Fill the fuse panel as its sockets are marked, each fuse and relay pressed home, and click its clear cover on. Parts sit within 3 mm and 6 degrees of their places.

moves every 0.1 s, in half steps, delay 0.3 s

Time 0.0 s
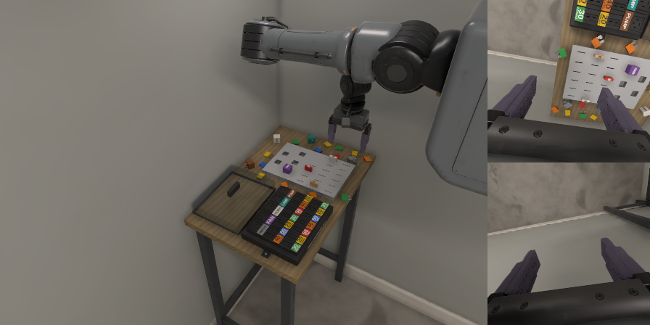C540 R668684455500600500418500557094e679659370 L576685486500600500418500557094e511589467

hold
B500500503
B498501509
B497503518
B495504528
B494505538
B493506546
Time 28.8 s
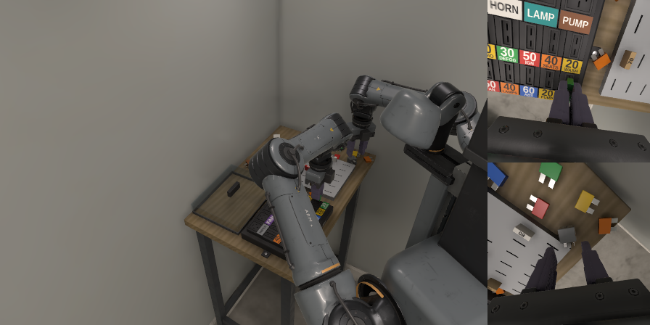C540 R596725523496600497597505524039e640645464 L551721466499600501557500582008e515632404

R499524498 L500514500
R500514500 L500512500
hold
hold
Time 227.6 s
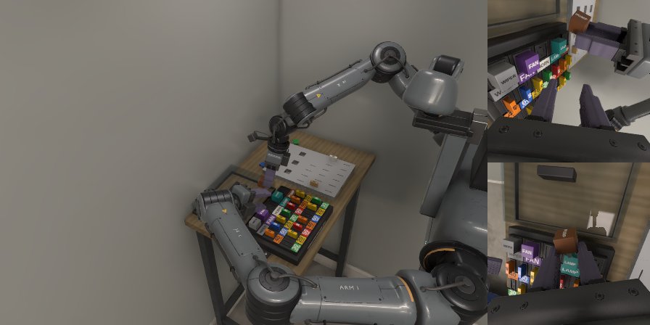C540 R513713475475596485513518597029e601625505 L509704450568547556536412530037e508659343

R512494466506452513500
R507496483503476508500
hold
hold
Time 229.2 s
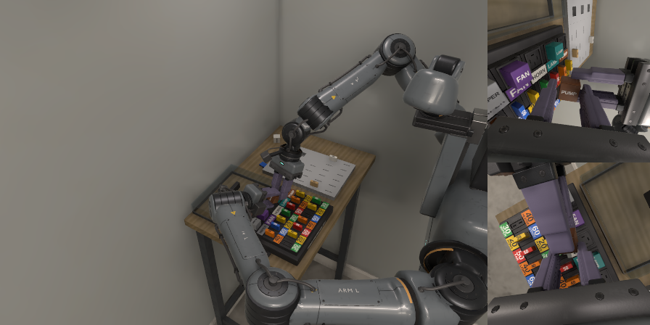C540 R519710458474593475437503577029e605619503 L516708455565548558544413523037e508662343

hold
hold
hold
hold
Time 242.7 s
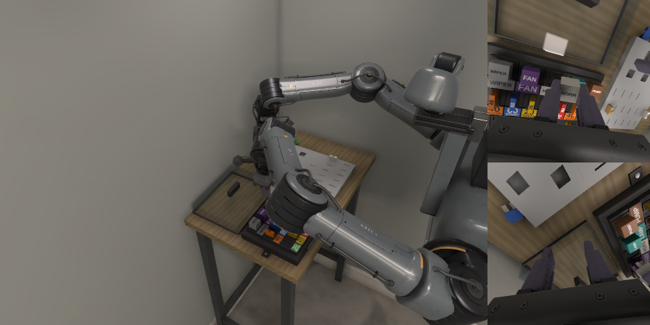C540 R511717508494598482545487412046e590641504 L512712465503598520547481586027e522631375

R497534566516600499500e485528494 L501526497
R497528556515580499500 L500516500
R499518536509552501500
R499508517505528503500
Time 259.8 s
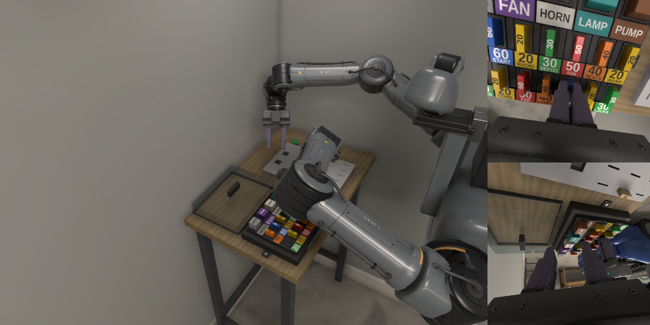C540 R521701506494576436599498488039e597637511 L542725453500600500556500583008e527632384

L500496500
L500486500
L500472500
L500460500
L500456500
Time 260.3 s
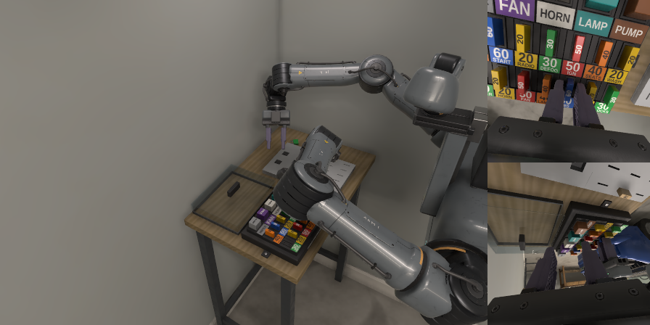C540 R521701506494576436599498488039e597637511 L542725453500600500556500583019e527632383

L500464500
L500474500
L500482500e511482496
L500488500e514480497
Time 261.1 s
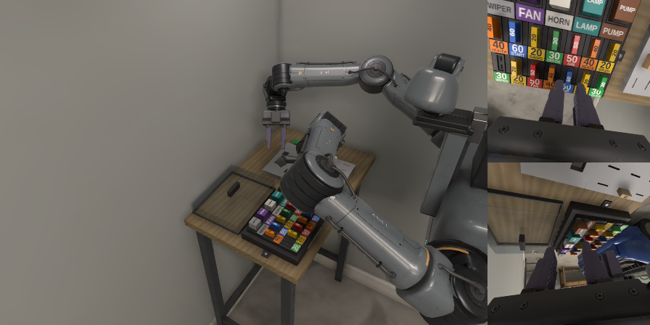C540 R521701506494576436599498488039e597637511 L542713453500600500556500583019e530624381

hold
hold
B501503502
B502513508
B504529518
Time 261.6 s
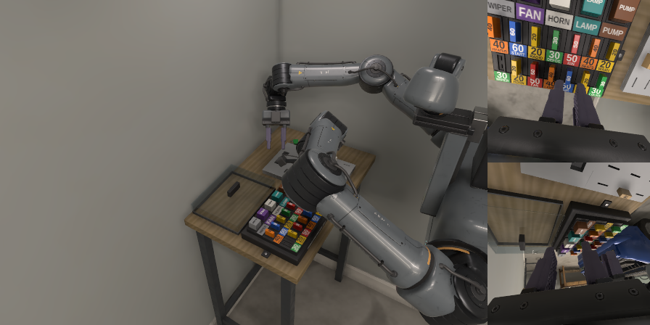C540 R521701506494576436599498488039e597637511 L542712453500600500556500583019e531623381

B506542526
B507547529
B506543526
B504532520
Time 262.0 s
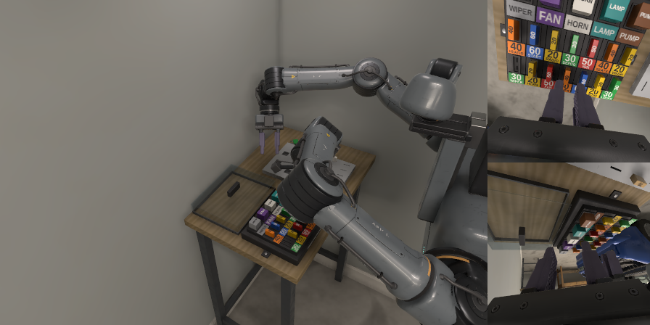C540 R512701496496577436600498492039e591637505 L536712443500600500553500585019e528623373

B502517510
hold
hold
hold
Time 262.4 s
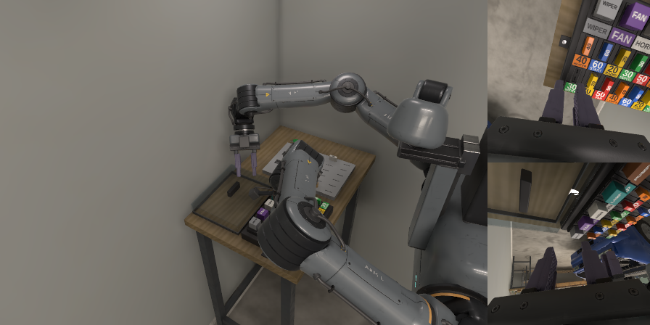C540 R494701471501576435600498500039e571637486 L521712421500600500547500588019e519623350

hold
hold
hold
hold
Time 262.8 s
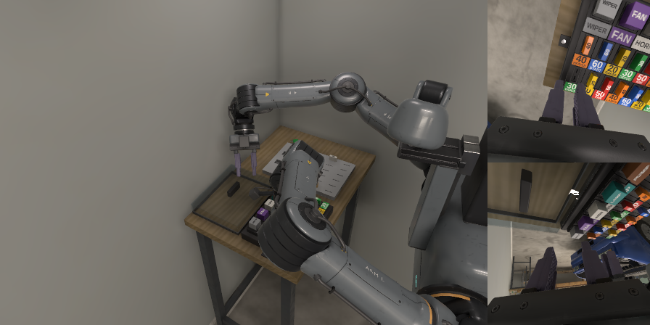C540 R495701472501577436600498499039e571637485 L522712422500600500547500588019e518623349

hold
R504502507501504497500
R511508522504508494500
R530516553513520487500
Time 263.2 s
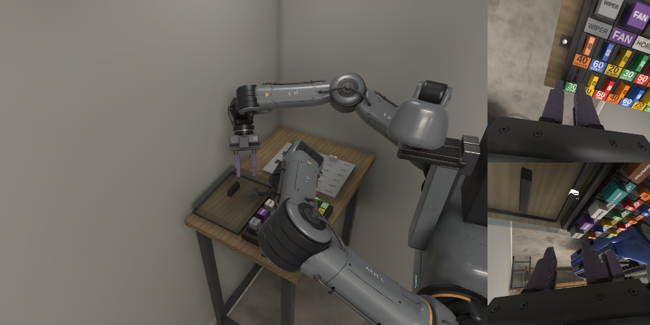C540 R495701472501577436600498499039e570637485 L522712422500600500547500588019e518623349

R546526582518532479500
R557532603523542475500
R565536613527546474500
R566536617525550475500
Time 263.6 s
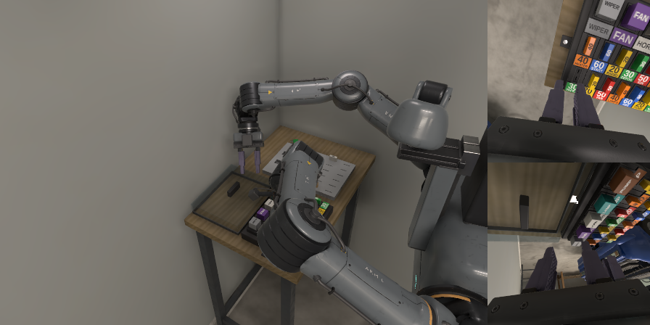C540 R499703480499581441599492487039e573637488 L522712421500600500547500588019e518623349

R566536617526552477500
R567536619527552480500
R566536617526554483500
R566536617525556485500
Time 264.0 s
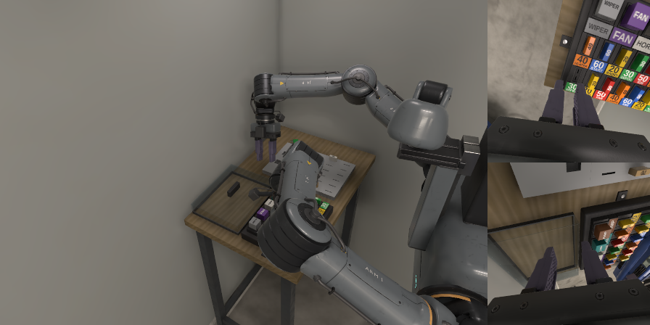C540 R514711505497591458584479450039e582637496 L522712421500600500547500588019e518623349

R567536619526556489500e551512534
R567534619525556492500
R566532617523556494500
R560530611523552499500
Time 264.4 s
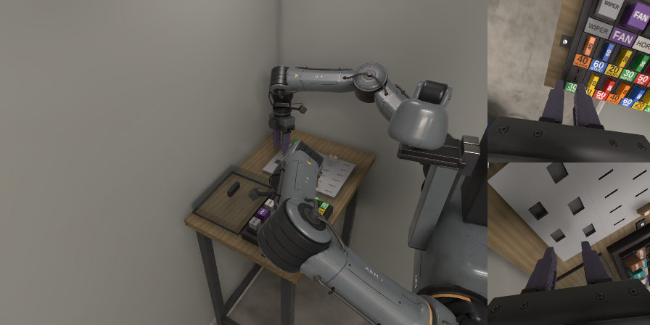C540 R529719532495597478553484417039e593641505 L522712421500600500547500588019e518623349

R554528598522546501500
R537520568515532501500
R518510536508518499500
R504502513
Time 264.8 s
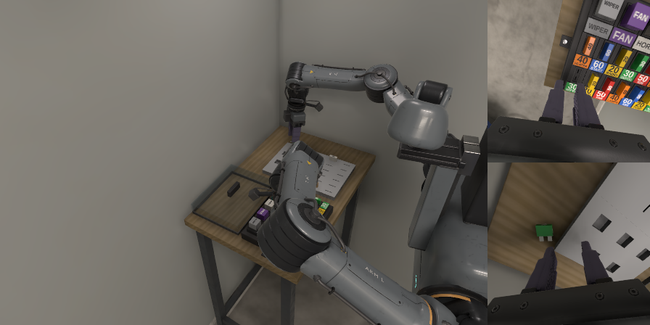C540 R543726557493600497514498401039e603645511 L522712421500600500547500588019e518623349

R501500504
hold
R500500500
hold
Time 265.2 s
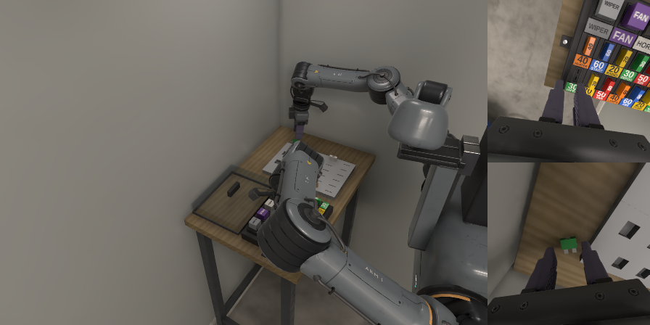C540 R547728564493600504502504400039e607648513 L522712421500600500547500588019e518623349

hold
R500504500
R500510500
R498522501
R496532501
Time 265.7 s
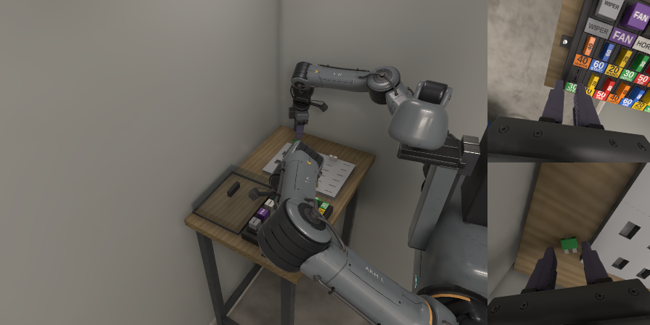C540 R547728564493600504502504400039e607648513 L522712421500600500547500588019e518623349

R496536501
R498534501
R498524501501500502500
R498512501e501516504
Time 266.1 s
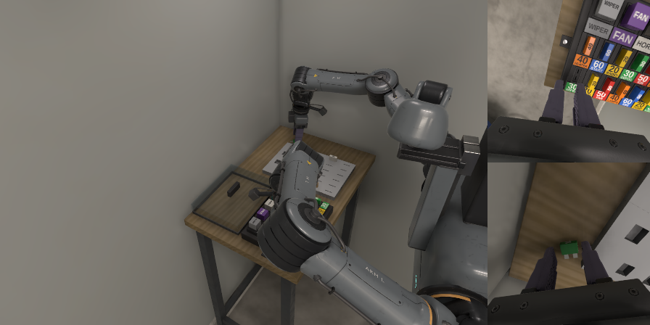C540 R547734564493600503502504400039e606650513 L522712421500600500547500588019e518623349

R498504501
R500502500
hold
R500500500500500500485
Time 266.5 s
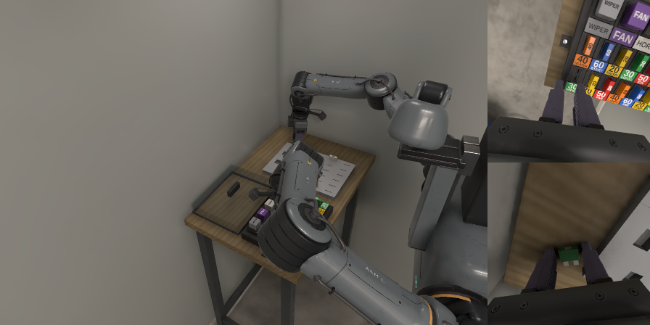C540 R546738564493600504502504400039e606654514 L522712421500600500547500588019e518623349

hold
hold
hold
hold
hold
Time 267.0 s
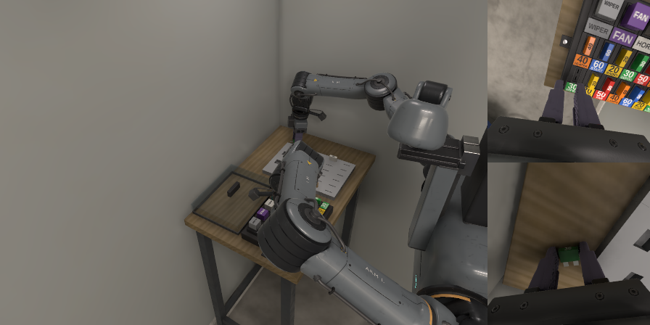C540 R546738564492600504502504400029e606654514 L522712421500600500547500588019e518623349

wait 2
R500484500
R500466500
R496448495
R492442484
R479462454
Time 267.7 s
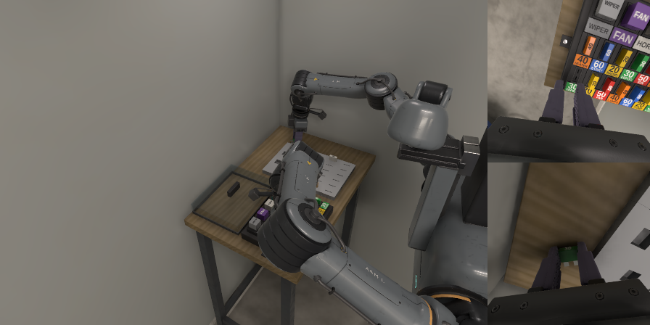C540 R546737564493600504502504400028e606654514 L522712421500600500547500588019e518623349

R466488423
R453504397498500501500e506490500
R444508384e497490497
R443508380e484496495
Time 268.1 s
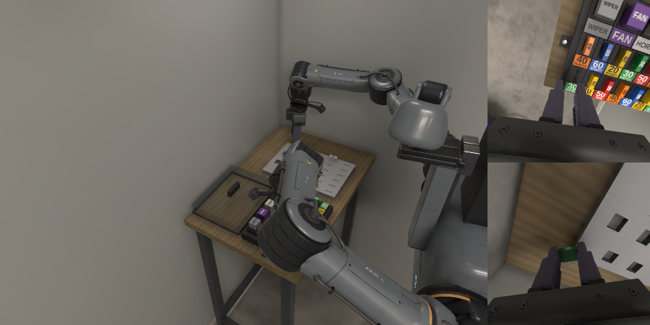C540 R543727557492600504502504400028e608649513 L522712422500600500547500588019e518623349

R448508387e474498492
R460512410496500501500e474500492
R472514440
R486518471
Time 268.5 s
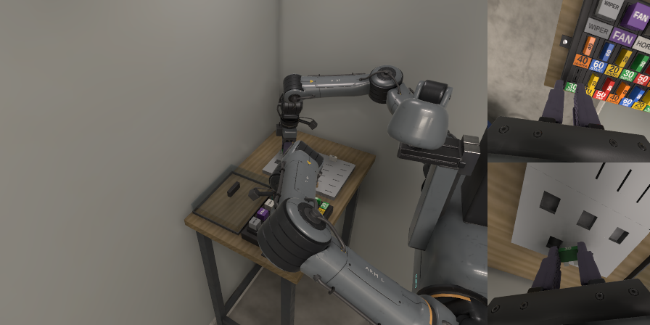C540 R531728532492600504502504400028e607647513 L522712421500600500547500588019e518623349

R495524491
R499518498
R500510500
hold
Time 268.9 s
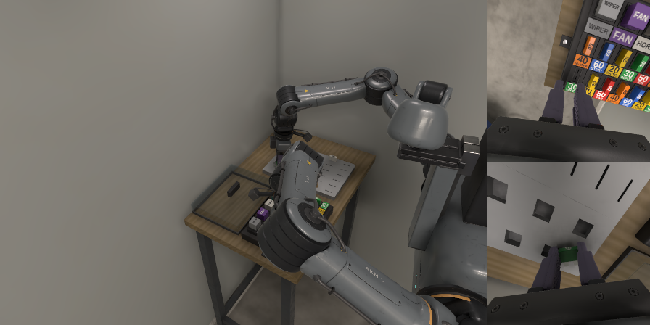C540 R525732521492600502502502400028e603648511 L522712421500600500547500588019e518623349

R501502502
hold
hold
hold
hold
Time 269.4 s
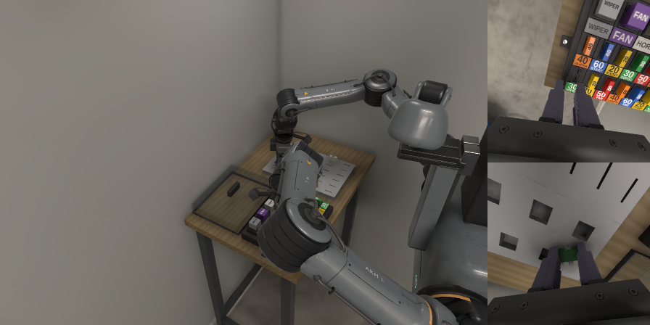C540 R525734521492600502502502400028e603649512 L522712421500600500547500588019e518623349

R500500500500500500514
hold
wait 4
R496500499499500498500
R491500499500500494500
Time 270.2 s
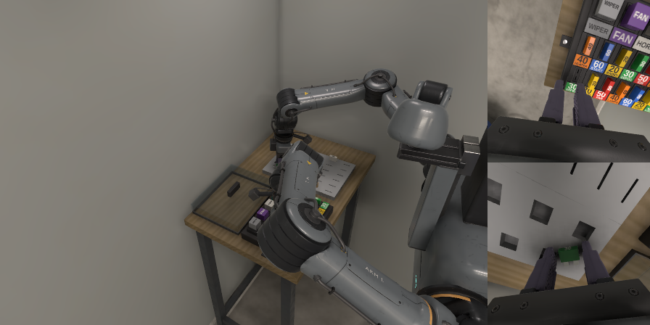C540 R525734521492600502502502400041e603649512 L522712421500600500547500588019e518623349

R482500497499502492500
R476500497498502488500
R478500497499500490500
R489502497498500494500
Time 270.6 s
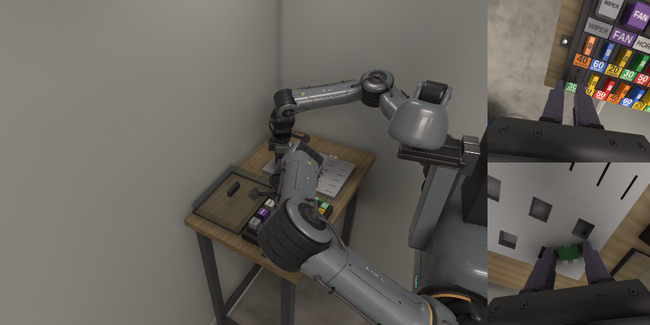C540 R524734521495600502502502400042e600649511 L522712421500600500547500588019e518623349

R498502501
hold
R500500500
R500500500502500499482
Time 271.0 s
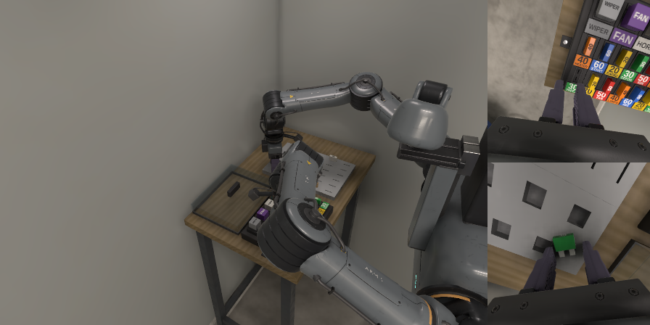C540 R520734520501600500501500400042e591649506 L522712421500600500547500588019e518623349

R500500500
R500500500500500500500
hold
hold
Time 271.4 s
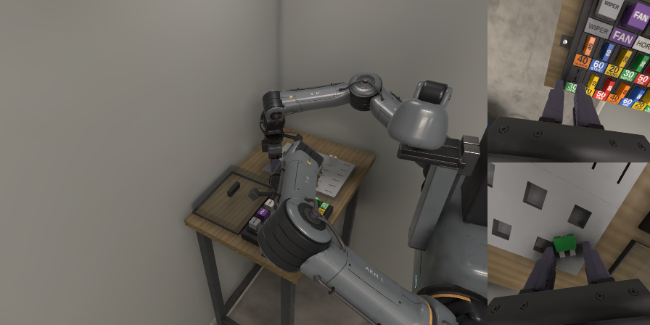C540 R520734520501600501501501400042e590649506 L522712421500600500547500588019e518623349

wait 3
R500490500 L499500503503504495503
R499480498 L495498504506508487500
R500466494501492502500e504470494 L489494510516520472500
R499460484499480503500e510460492 L484490514525532456500
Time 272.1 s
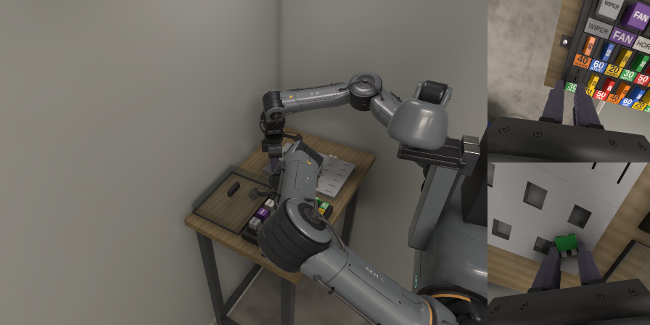C540 R520734520501600501501501400028e590649506 L522712421500600500547500588019e518623349

R499464460497454505500e523466501 L478488518536540444500
R502472436497426509500e534474508 L477484520546542441500
R503474419498406513500e539476510 L475482521552540441500
R502474411501396516500 L475480521555538444500
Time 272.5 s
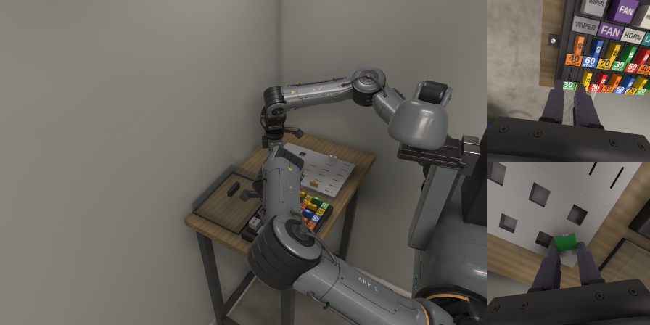C540 R520727519499600501509501400028e592643505 L520711424521597510558479579019e513628342

R501472409504392518500 L476480516554530453500
R501472409506392519500 L479482513546520461500
R501472407509392520500 L488490508528510476500
R501474409511392522500 L495496504513504489500
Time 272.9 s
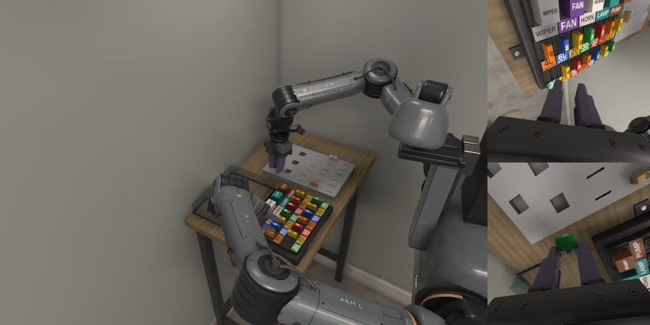C540 R520721502490600497569505428028e600638507 L514707428566570528556429543022e504643336

R501472409516394522500e515480495 L499496503505502496500
R501472409518394523500e512476492
R501472407521394525500e508478491
R501472407523396526500e503478491
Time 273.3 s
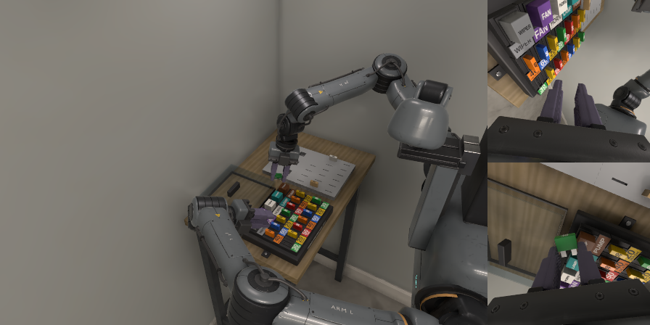C540 R521715481480598492598521503028e605635508 L511705430581548534544412519022e502652336

R501472409527398529500e500476487
R501472409529398530500e495474485
R501476409531402530500e489474480
R501484413533408529500e484476478
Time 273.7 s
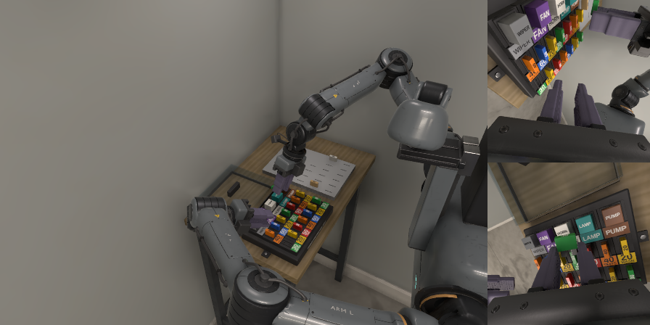C540 R521710463471595488567529568028e606630505 L511704430581547534543412518022e502652337

R501504432527426525500e480486484
R501526453518448517500
R501534477509472509500
R502532493 L500502500
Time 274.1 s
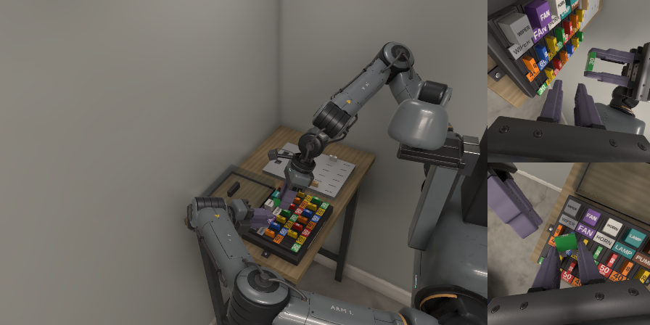C540 R521704441459590483486512598028e604624501 L511704430581547534544412518022e502652337

R500520500
R498506501500500500500
hold
hold
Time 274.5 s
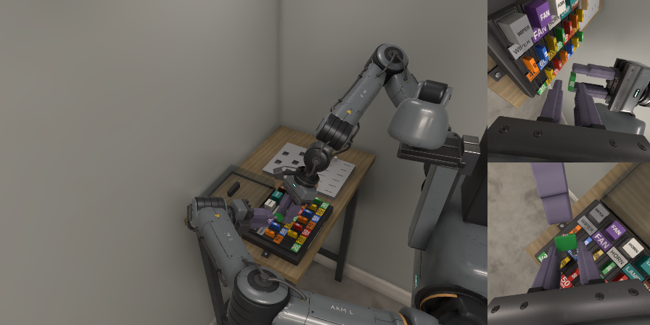C540 R521710434456588481461501592028e599625500 L511704430581547534544412518022e502652337

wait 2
L507504502
L515508506
L522512510
L529516511
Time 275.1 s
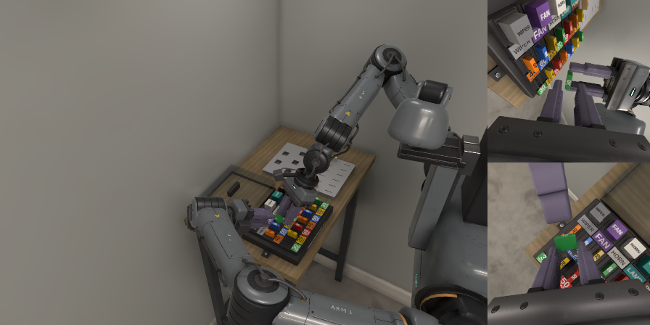C540 R521711434456588481461501592028e599625500 L511705430581547534544412518022e502652337

L525514511
L517510507
L508504504
hold
